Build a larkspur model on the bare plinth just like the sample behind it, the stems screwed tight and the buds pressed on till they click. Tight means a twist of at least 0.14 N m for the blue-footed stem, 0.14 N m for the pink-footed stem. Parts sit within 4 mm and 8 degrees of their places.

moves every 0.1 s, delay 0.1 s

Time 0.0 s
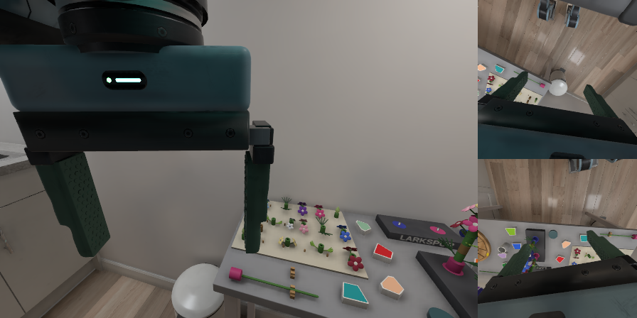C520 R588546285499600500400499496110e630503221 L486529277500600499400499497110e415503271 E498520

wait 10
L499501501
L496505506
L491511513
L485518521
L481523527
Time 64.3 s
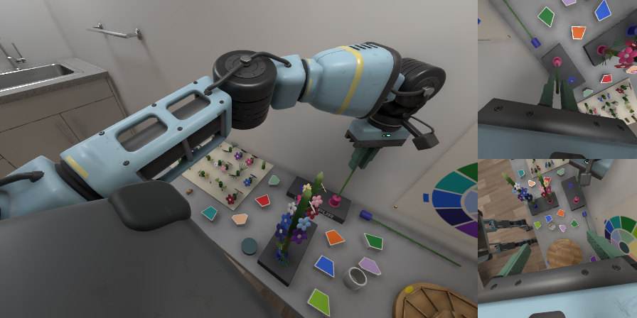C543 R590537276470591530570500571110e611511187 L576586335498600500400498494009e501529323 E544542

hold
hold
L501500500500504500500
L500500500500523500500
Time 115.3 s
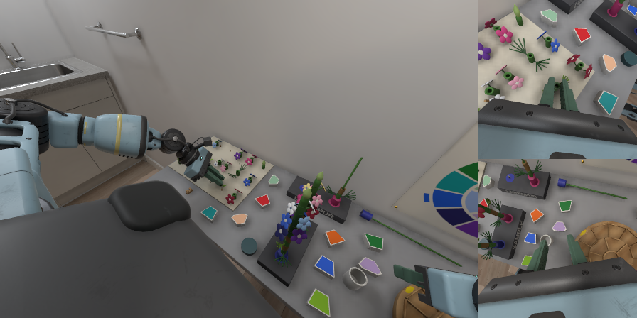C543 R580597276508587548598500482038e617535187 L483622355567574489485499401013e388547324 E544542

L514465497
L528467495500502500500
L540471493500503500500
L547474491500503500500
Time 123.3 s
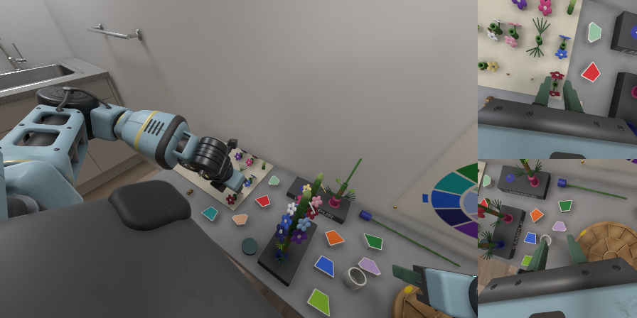C543 R580598277508587548598500482038e618535187 L496618343525591533579500439025e408548338 E544542

hold
L500508500
L501517500
L500520500
L500517500e507503502
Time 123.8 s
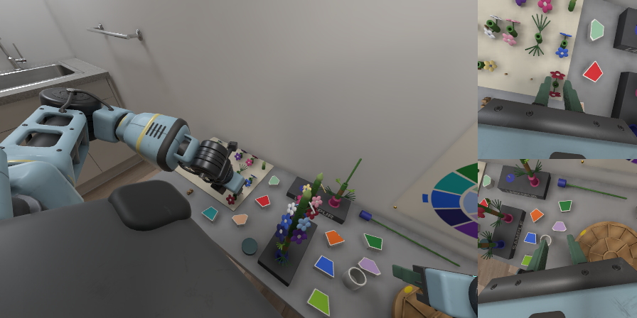C543 R580598277508587548598500482038e618535187 L496623343525591532579500439025e410549339 E544542

L500514500
L500511500
L499508499500499501500
hold
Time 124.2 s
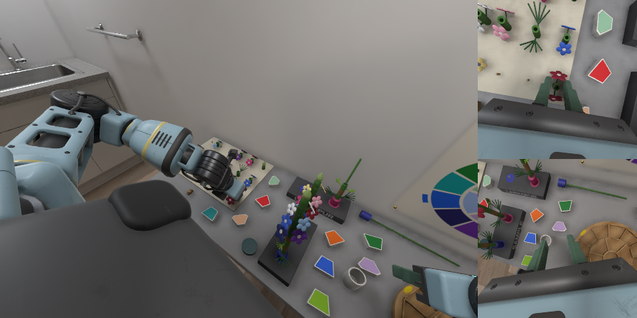C543 R580598277508587548598500482038e618536187 L496629343525591533579500439025e412551339 E544542

L501500500
hold
hold
hold
L500500500500500500475
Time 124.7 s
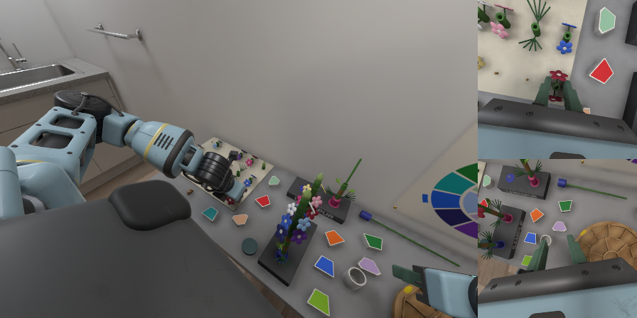C543 R580598277508587548598500482038e618536187 L496629343524591533580501440025e412551340 E544542

hold
hold
hold
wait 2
L500489500
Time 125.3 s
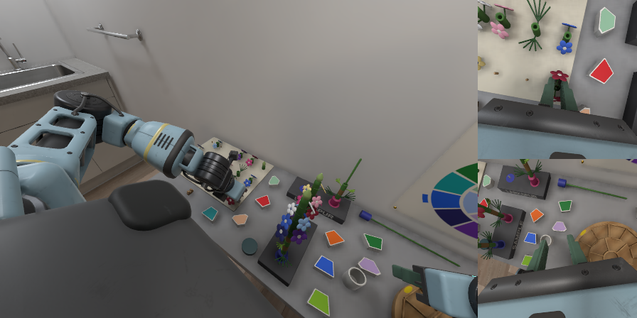C543 R580598277508587548598500482038e618536187 L496629343524591533580501440013e412551340 E544542

L501478500
L504470500500502500500
L511466499500504500500
L524466498500506500500e516488507
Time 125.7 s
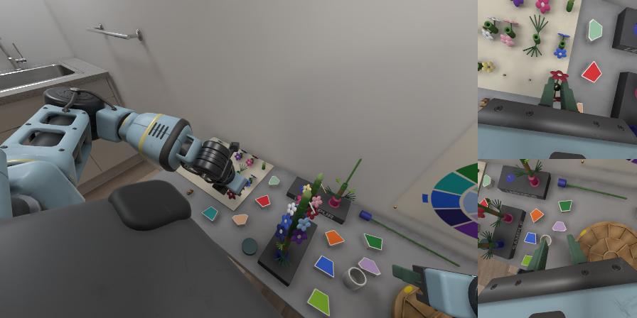C542 R580598277508587548598500482038e618536187 L498617343525591532578500437013e411547339 E544542

L537468497500510500500e530486511
L544469497500512500500e535485512
L545471496500513500500e537485510
L544471496500513500500e537485508
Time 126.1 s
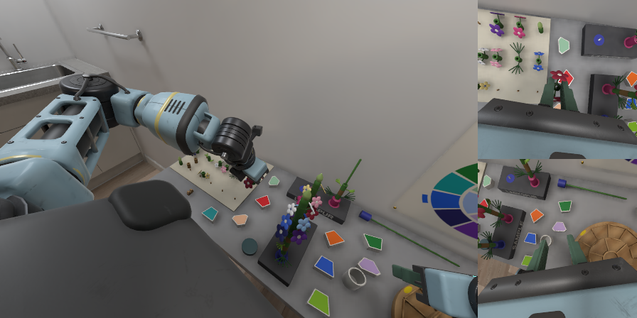C543 R580599277508587548598500482038e618536187 L516604342530591527566501425013e425541344 E544542

L544469496500513499500
L544471495500513500500
L545469496500512500500
L545471496500512500500
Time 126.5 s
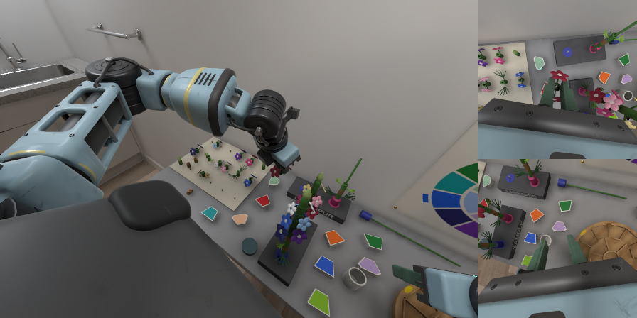C543 R580598277508587548598500482038e618535187 L535591340535591521551501414013e441534346 E544542

L545471496500513499500
L545470496500513499500
L543471496500512499500e537486494
L539474496501511499500
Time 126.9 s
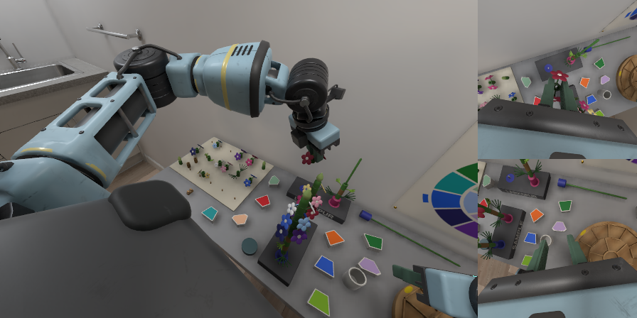C543 R580598277508587548598500482038e618536187 L554579339538591513534500406013e457530344 E544542

L534477496501510499500
L524485497500507500500
L516489499500504500500
L507495500500502500500
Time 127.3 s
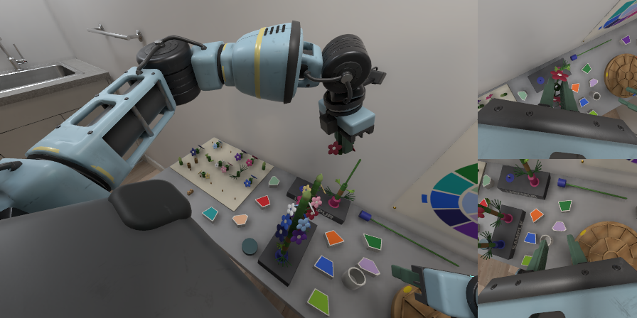C543 R580599277508587548598500482038e618536187 L566572338540591510523500403013e468527342 E544542

L502498500
hold
hold
Re501505499 L509501498e509505497
L519503497
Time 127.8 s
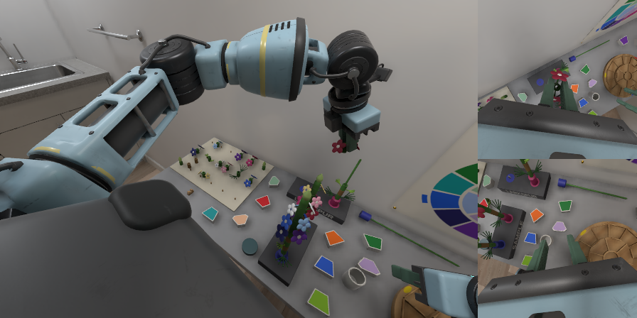C542 R580598277508587548598500482038e618536187 L567571338540591509522500403013e470528341 E544542

L525504496
L526500495
L518508496
L510510499
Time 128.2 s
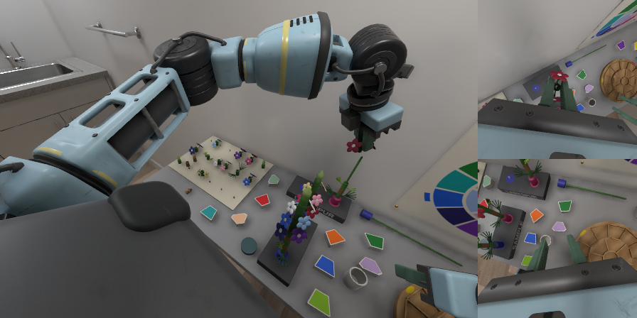C542 R580596276508587548598500482038e617534186 L576570335540591509522500402013e478527337 E544542

L504511500500499499500
L501513500
L500519500
L500525500
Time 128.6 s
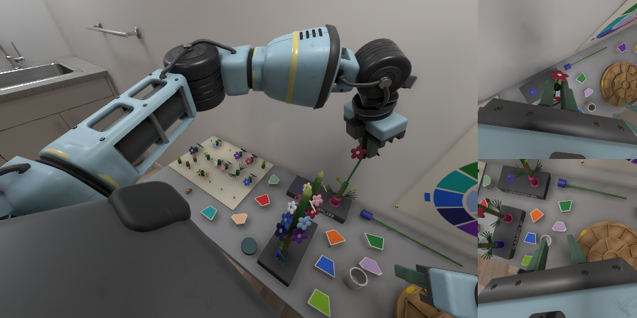C543 R580596276508587548598500482038e617534186 L578576335540591509523500403013e479530337 E544542

L500532500
L500537500
L500536500
L500530500
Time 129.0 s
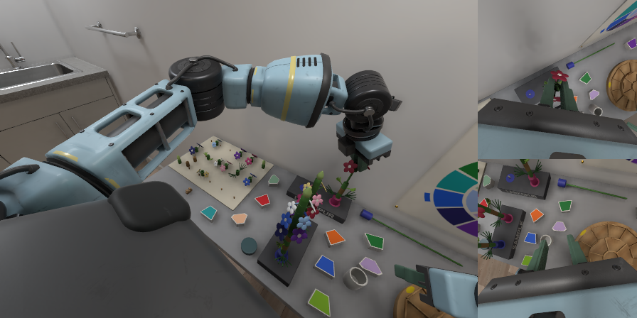C543 R580596276508587548598500482038e617534186 L578588335540591509523500403013e479535338 E544542

L500521500
L500513500
L500506500
hold
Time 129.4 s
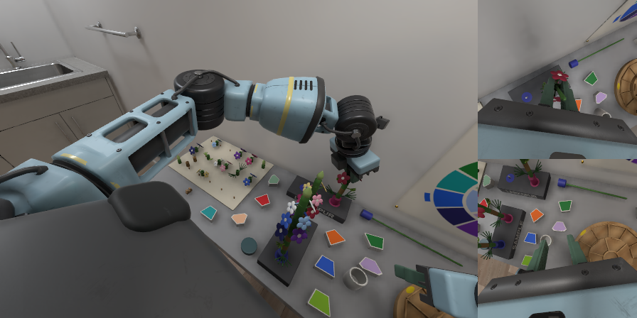C543 R580596276508587548598500482038e617534186 L578598335540591509523500403013e479540339 E544542

hold
L500500500500500500525
hold
hold
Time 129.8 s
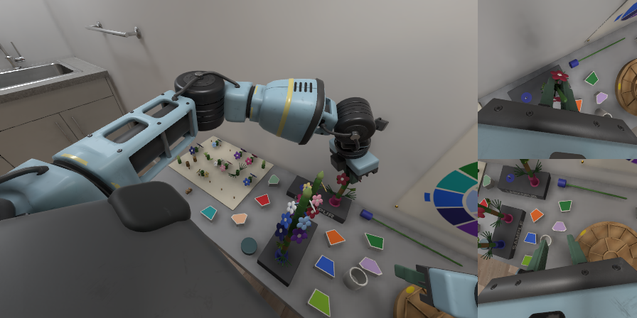C543 R580596276508587548598500482038e617534186 L578598335540591509523500403027e479540339 E544542

hold
hold
hold
L496492499
L492484499500500500487e493487502
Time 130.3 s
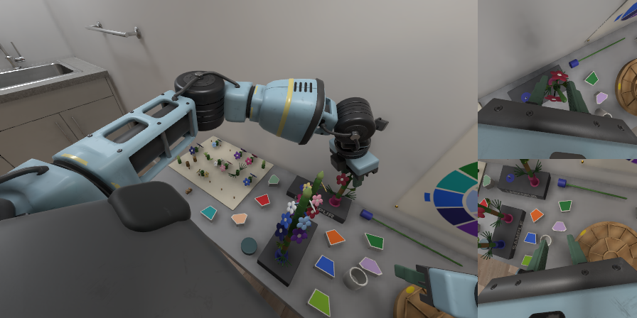C543 R580596276508587548598500482038e617534186 L578598334540591509523500403038e479540339 E544542

L486478501500499500500e487485504
L479480506500497501500e482488506
L470495518500493501500e475495509
L465509529499490501500
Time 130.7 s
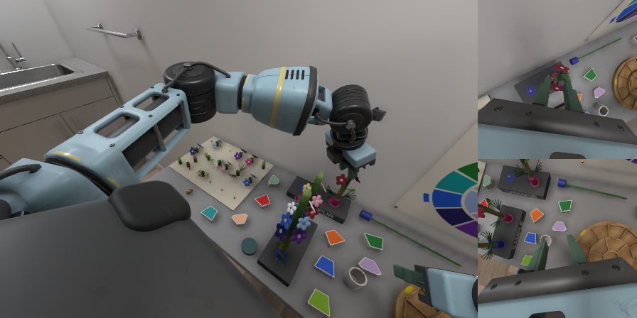C542 R580597276508587548598500482038e617535187 L572591336540591510525500403025e474536341 E544542

L462518535499489501500
L462518536499488501500
L461518535499488501500
L461517534499488502500
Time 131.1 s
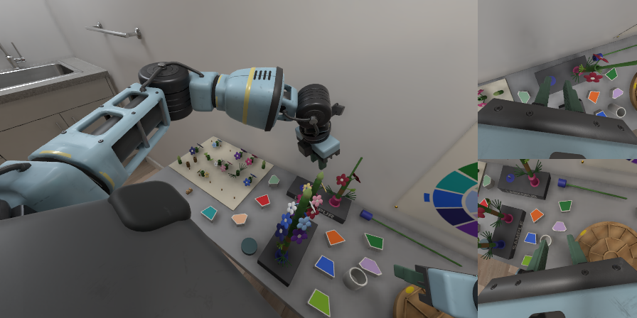C543 R580597276508587548598500482038e617535186 L554597351536592516543500410025e456539345 E544542

L461518535499488502500e471506503
L462518535500488501500e473505502
L462517535500488501500e471504500
L461517534499488501500
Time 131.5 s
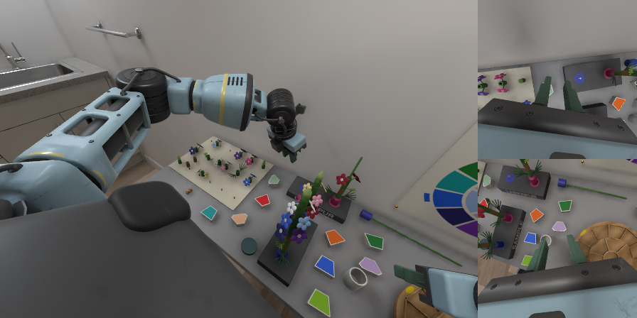C543 R580596276508587548598500482038e617534186 L537605366531593522558500419025e443541346 E544542

L461516535499488501500
L461519534499488502500
L466515532500489501500
L471513527500491501500
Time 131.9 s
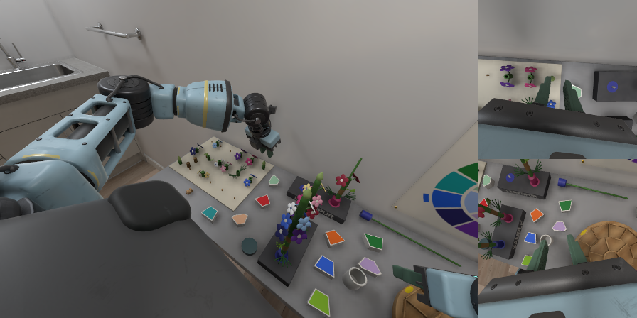C543 R580597276508587548598500482038e618535187 L520613381524594525572500430025e434546346 E544542

L478509519500493501500
L486506512500496500500
L493503506500498500500
L498501502
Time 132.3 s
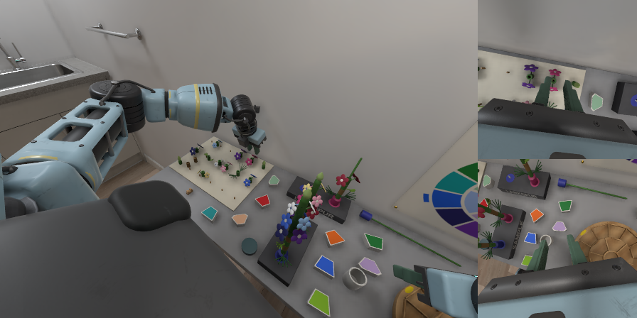C543 R580597276508587548598500482038e618535187 L512617389522594527577500437025e430547345 E544542

hold
hold
L501509500500499500500
L501517500e505503501
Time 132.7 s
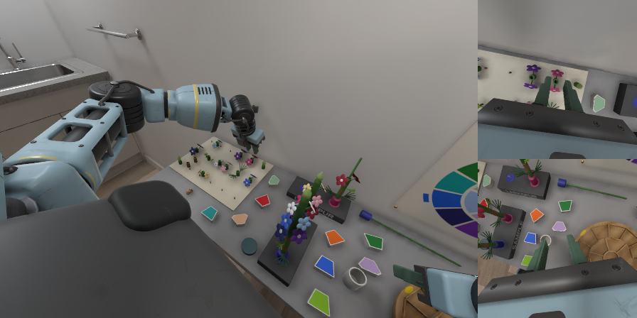C542 R580597276508587548598500482038e618535187 L512618389521594527578500437025e431548345 E544542

L501520500500499500500
L501517500
L500516499
L500513500
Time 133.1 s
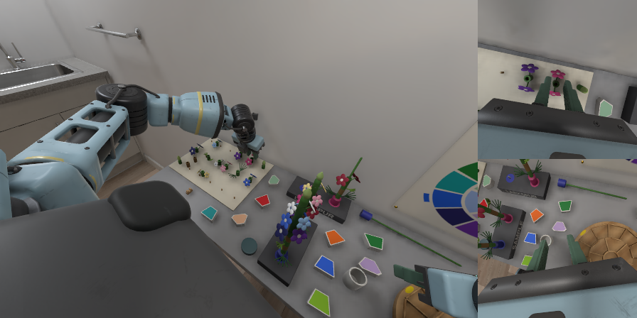C543 R580597276508587548598500482038e617535187 L512626388521594527579500438025e433550345 E544542

L500508500
hold
hold
hold
L500500500500499500475
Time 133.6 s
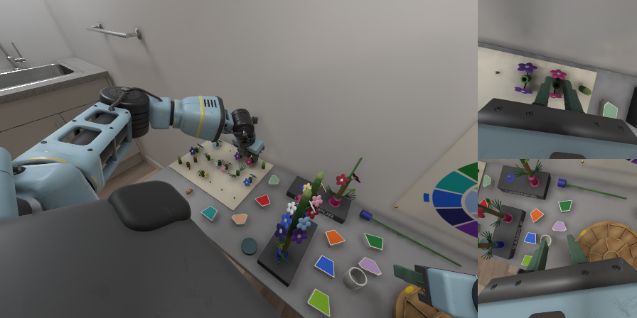C543 R580597276508587548598500482038e617535187 L512628388521594528579500438025e433550345 E544542

hold
L500500500
hold
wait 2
L500490500
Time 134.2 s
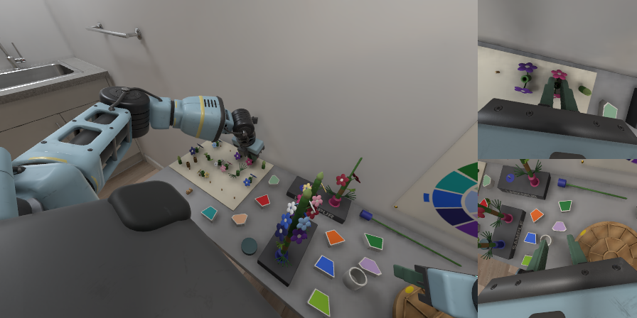C543 R580597276508587548598500482038e617535187 L512628388521594528579500439013e433550345 E544542

L501479500
L503469497500499500500
L508466492500497500500
L517467483500494500500e510485502
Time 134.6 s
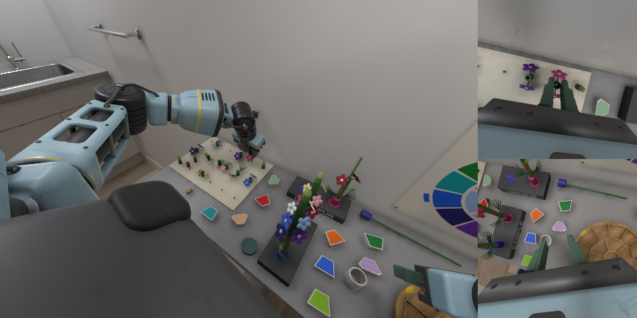C543 R580597276508587548598500482038e617535187 L513618388521594528580500440013e432546345 E544542

L526471474500491501500
L531473469500488501500
L532473468500487500500
L531474468500488500500
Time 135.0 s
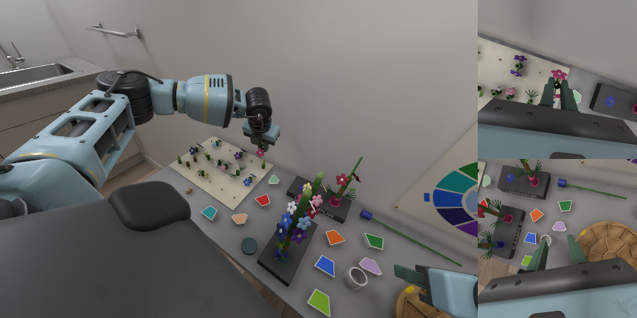C543 R580596276508587548598500482038e617534187 L524604376516594531588501452013e442540346 E544542

L531475467500488500500e535484498
L532474467500488500500
L531474468500488501500
L531475468500488500500
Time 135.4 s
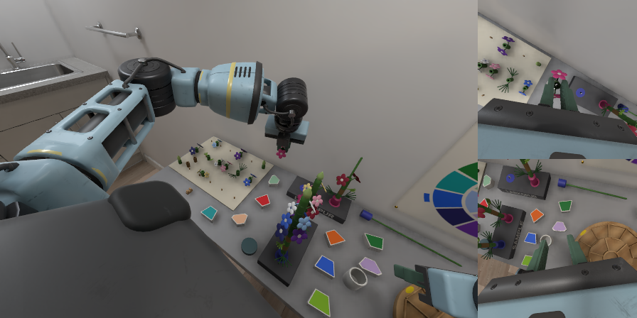C542 R580597276508587548598500482038e617535187 L538593362510593534595501469013e458534345 E544542

L531474468500488500500
L532474467500487500500
L532474467500488500500
L531474468500488500500
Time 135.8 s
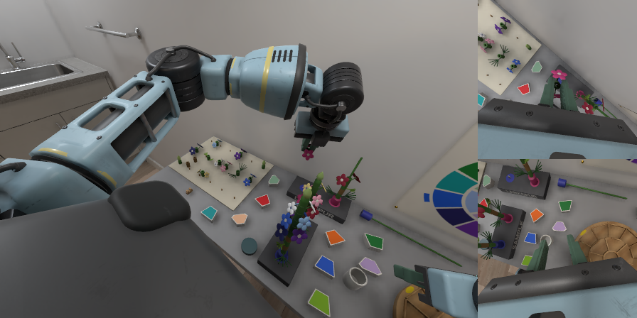C543 R580597276508587548598500482038e617535187 L552582348503593536599501488013e476529339 E544542

L530475468500488500500e539483476
L528477471500489500500
L524480475500491500500
L517486482500494500500
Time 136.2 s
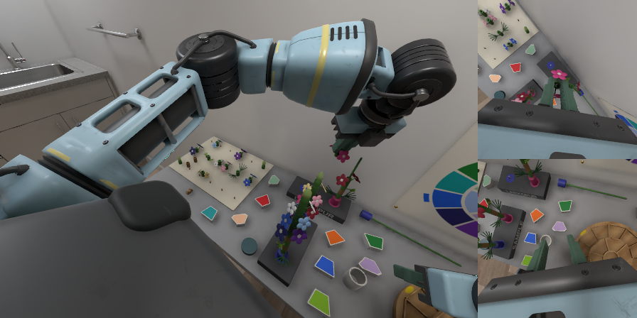C542 R580597276508587548598500482038e617535187 L565572336496593536600502505013e492523329 E544542

L511491489500496499500
L505496495
hold
hold
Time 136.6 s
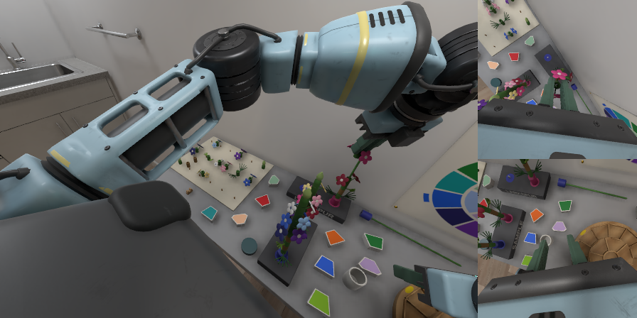C543 R580597276508587548598500482038e617535187 L569569331495593535599501510013e495522325 E544542

hold
hold
L508502505
L515504509
L517506510
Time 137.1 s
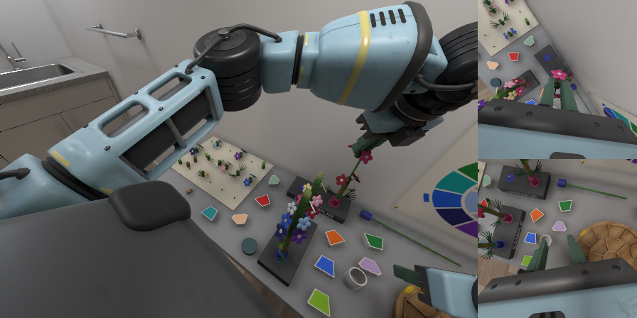C543 R580597276508587548598500482038e618535187 L571569333495593535599501510013e498523324 E544542

L516507509
L510509506500501500500
L503511502
L500513501
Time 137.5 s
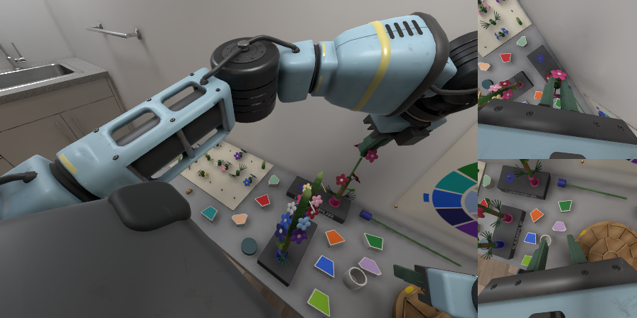C542 R580597276508587548598500482038e617535187 L576573336495594535600502509013e502526321 E544542

L500515501
L500523500
L500530499
L500531500
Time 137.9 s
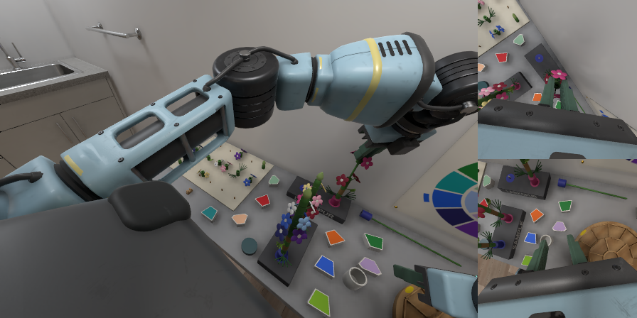C543 R580597276508587548598500482038e617535187 L576579336495593535600501509013e502529322 E544542

L500527500
L500519500
L500512500
L500506500
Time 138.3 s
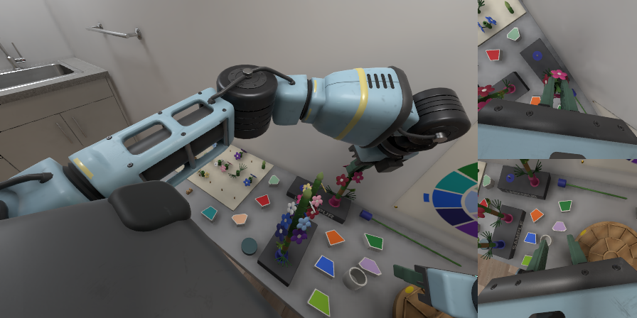C543 R580597276508587548598500482038e617535187 L576591336495594535600501509013e502535323 E544542

hold
hold
hold
L500500500500500500521
hold
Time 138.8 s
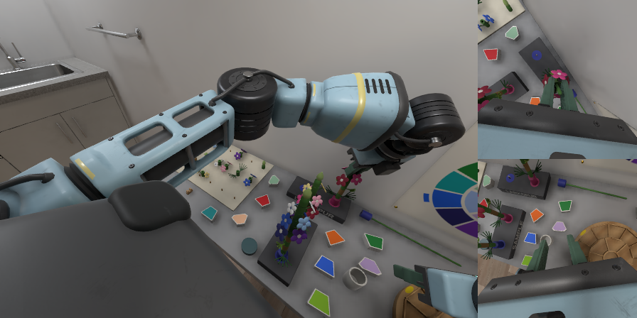C543 R580597276508587548598500482038e617535187 L576592336495594535600501509013e502535323 E544542

hold
hold
hold
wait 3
L500492497
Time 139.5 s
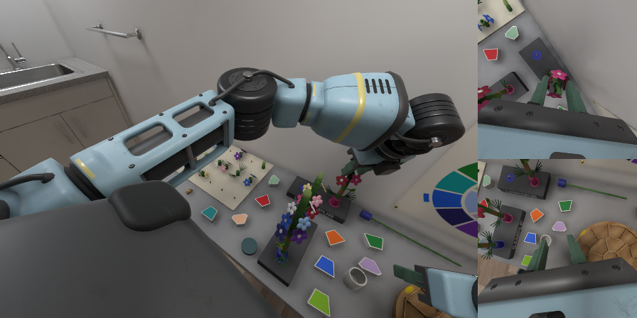C543 R580597276508587548598500482038e617535187 L576592336495594535600501509034e502535323 E544542

L501482493
L502472489
L500467487500500500491
L491467491500502500500
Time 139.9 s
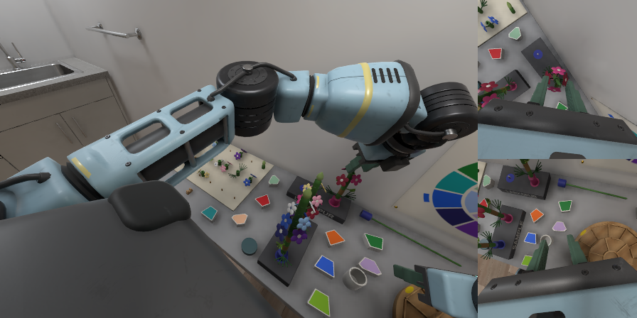C543 R580597276508587548598500482038e617535187 L576584332496594535600501509034e502530322 E544542

L480474499500505500500
L469493511500508500500
L461512520500510501500
L457522525500510501500
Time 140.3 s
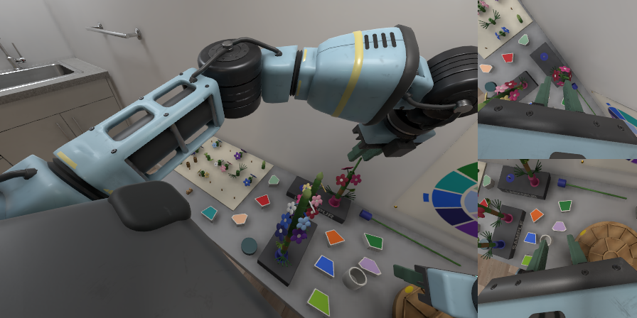C542 R580597276508587548598500482038e617535187 L567577334499593536600501500025e489527332 E544542

L457523525500510500500e450509529
L456523525499511500500e449508524
L456521525499511501500
L457521525500510501500
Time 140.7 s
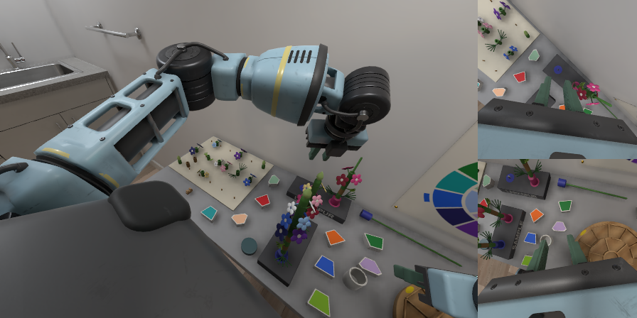C543 R580597276508587548598500482038e617534187 L547586345505593535599501484025e467530342 E544542

L457523525500510500500
L457522525500510500500
L456522525500511500500
L457522524500511500500e450509500
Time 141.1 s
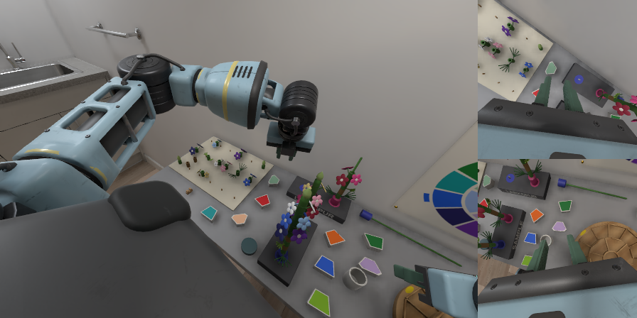C543 R580597276508587548598500482038e617535187 L529595355510593534595501469025e444537346 E544542

L457522524500510500500
L457521525500510500500
L456522525500511501500
L457522525500511500500
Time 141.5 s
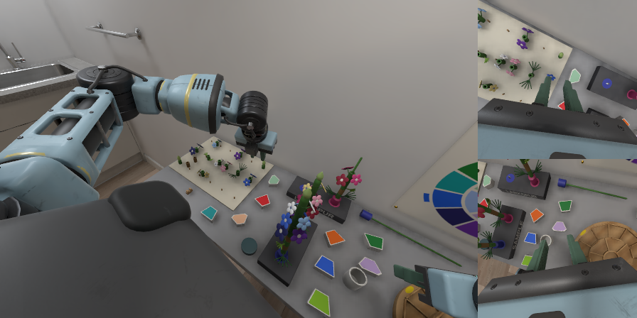C543 R580597276508587548598500482038e617535187 L510605366515594532589501454025e423541343 E544542

L458522524500510500500
L461519522500509500500
L466516519500508500500
L475512514500506500500
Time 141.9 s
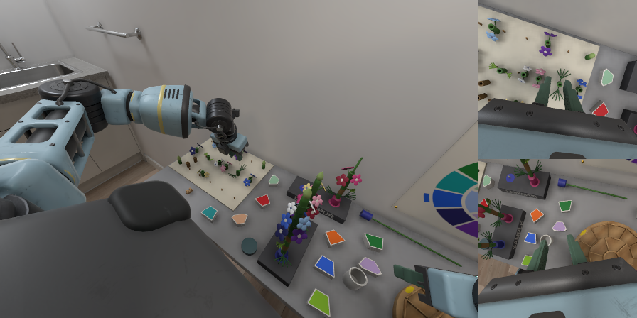C543 R580597276508587548598500482038e618535187 L494613374519594529582501442025e410545339 E544542

L484508509500504500500
L493504504
hold
hold
